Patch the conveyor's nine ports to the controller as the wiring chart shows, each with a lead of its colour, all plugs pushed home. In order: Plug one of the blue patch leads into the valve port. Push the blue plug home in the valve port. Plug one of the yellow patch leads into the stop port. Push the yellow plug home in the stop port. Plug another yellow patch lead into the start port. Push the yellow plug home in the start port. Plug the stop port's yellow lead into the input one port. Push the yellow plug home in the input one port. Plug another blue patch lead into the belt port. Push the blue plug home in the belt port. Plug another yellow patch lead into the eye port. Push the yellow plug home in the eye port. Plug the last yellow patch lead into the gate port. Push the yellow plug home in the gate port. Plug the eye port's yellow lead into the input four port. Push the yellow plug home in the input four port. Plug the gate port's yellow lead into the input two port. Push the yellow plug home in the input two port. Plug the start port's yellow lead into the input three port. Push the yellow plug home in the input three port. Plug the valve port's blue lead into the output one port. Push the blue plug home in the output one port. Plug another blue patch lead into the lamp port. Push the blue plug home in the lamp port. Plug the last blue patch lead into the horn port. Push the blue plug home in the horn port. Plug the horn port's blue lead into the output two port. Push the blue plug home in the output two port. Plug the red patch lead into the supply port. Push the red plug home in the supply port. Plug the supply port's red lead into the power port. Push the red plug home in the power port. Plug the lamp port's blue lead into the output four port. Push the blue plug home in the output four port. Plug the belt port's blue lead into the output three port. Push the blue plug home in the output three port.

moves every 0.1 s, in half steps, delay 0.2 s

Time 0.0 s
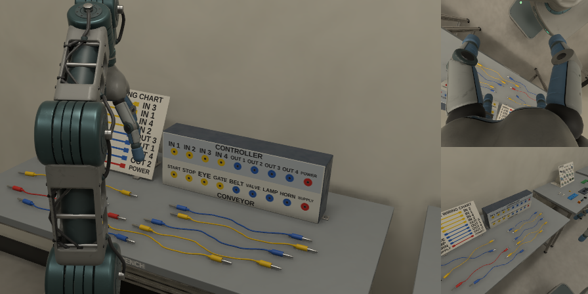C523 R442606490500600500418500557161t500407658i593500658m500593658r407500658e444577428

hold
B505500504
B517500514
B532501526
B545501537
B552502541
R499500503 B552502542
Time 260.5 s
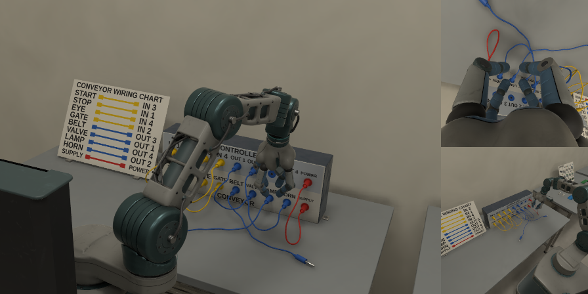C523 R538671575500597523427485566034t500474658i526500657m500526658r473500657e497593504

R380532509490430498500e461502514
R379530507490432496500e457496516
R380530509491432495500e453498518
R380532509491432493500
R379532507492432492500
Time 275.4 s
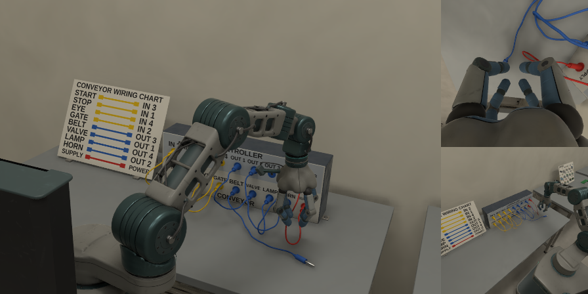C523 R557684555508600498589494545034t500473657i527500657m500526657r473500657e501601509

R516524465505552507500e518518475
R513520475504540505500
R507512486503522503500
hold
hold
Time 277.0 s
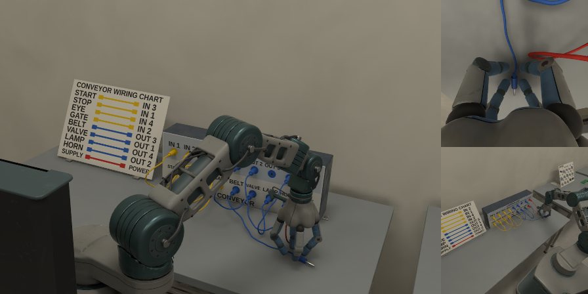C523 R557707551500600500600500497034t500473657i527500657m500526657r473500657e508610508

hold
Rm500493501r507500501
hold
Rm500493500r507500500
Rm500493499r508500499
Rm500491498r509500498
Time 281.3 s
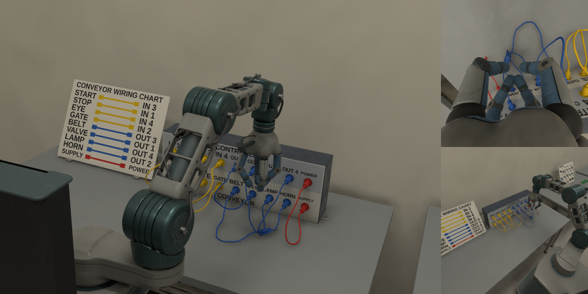C523 R533669581499600500488500599018t500473657i527500657m500511656r489500656e495597519

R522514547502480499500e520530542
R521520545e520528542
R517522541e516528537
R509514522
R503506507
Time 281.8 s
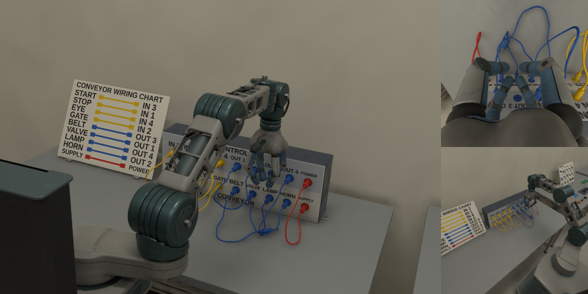C523 R538673593499600500466500594023t500473657i527500657m500515658r485500657e500604531

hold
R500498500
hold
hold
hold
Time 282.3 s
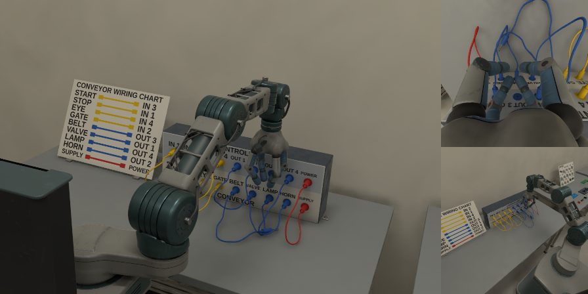C523 R539674595500600500467500594023t500473657i527500657m500516658r485500657e502606533

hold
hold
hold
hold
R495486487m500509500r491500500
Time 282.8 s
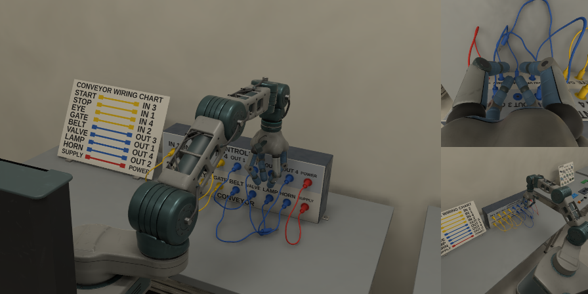C523 R539674595500600500467500594023t500473657i527500657m500516658r485500657e502606533

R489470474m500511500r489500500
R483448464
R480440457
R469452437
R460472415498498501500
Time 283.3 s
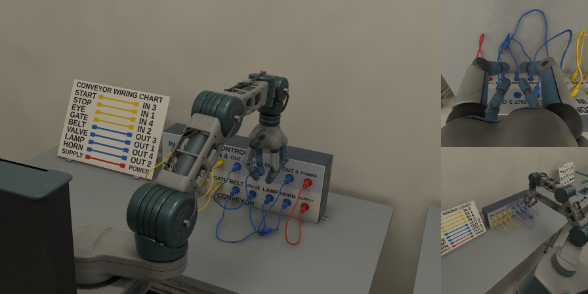C523 R537666589500600501467500594033t500473657i527500657m500525658r475500657e499602528

R459484407
R461490417
R467494432498500501500e466476434
R474494444e473484451
R484496468e484494472
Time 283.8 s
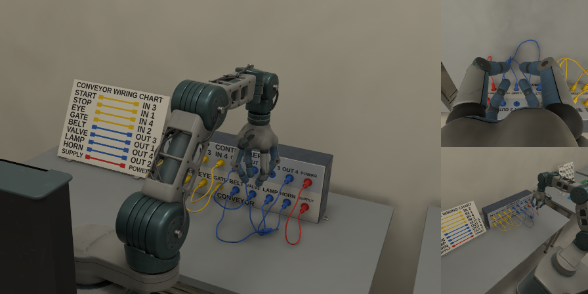C523 R527660568501600500466500594034t500473657i527500657m500526658r474500657e490590509

hold
R500502500
hold
hold
hold
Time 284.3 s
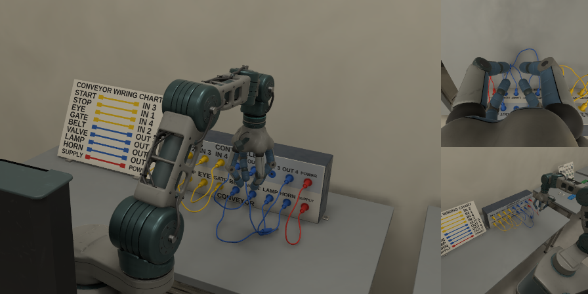C523 R524660562500600500466501594034t500473657i527500657m500526658r474500657e485589502

hold
hold
hold
hold
R499504503500502500500t500501500m500498500r501500500
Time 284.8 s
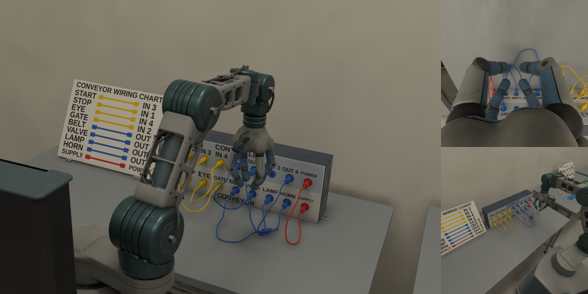C523 R524660562500600499466501594034t500473657i527500657m500526658r474500657e486589502

R489520509500516500500t500511500i489500500m500489500r511500500
R477538518500532500500t500506497i490500496m500490496r510500496
R468552527500542500500t500503500i497500500m500496500r504500500
R465560530502548499500t500503501i497500501m500497501r503500501
R465566530502552499500t500502502i499500502r501500502
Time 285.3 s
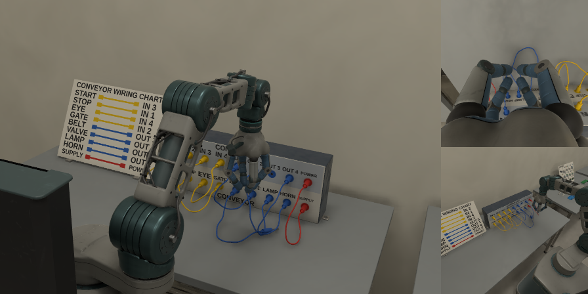C523 R521665565500600499481501598018t500481656i518500656m500518656r482500656e485589503

R468570527500552500500t500504500i497500500r502500500
R475570523500550500500t500509496i487500494m500487493r513500494
R486568519502546499500t500501500i498500500m500499500r501500500
R493566514502536499500m500502501e502530521
R498564510503524501500
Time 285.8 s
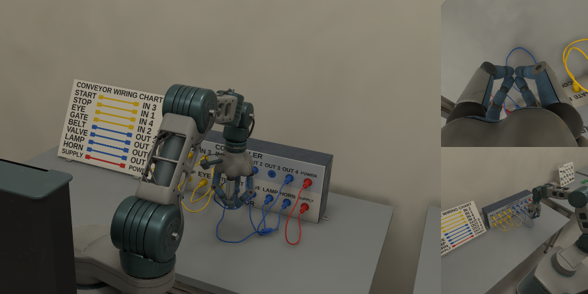C523 R513683572501600499527501596005t500487656i512500655m500511655r488500655e484593510

R502564506503514501500
R503564503
R501556502500500500500m500501500
R501544502
R501532502
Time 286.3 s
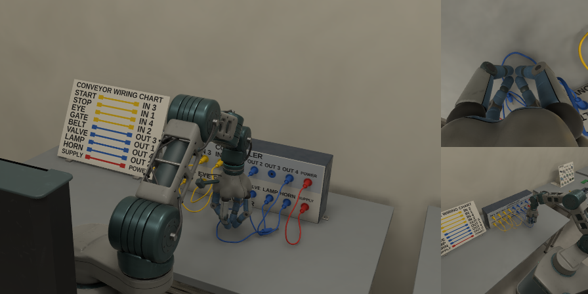C523 R513700574500600500542500591012t500484658i515500657m500515657r484500657e486600516

R500524500
R497516497
R492508492
R487504486
R483500481
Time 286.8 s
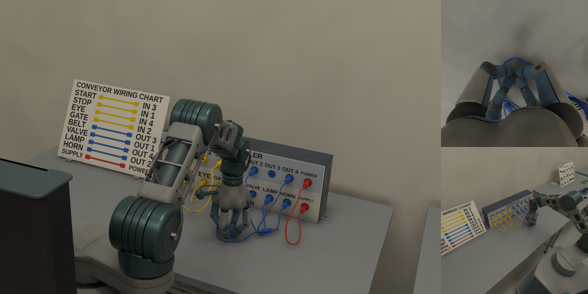C523 R512708574500600500542500591013t500484658i515500657m500516657r484500657e487604518

R477500477
R473500477
R468500476
R468500476e478494479
R468500476i502500501e479494481
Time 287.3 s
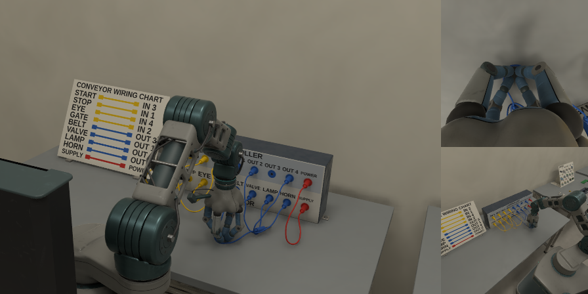C523 R507708569500600500542500591012t500485657i515500657m500516657r484500657e484601515

R468502475
R468502476t500497501i504500502
R471502482t500496502i503500501
R480502489t500498501i501500500
R484500494i499500500
